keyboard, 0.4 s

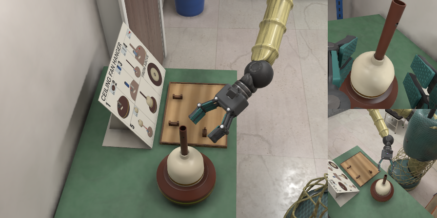R 50 929 720, -75 41 -52, -57 0 82, 80. Camera 1181, -6 76 65, 100 8 0

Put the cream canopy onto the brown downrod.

> d21 r17 w15
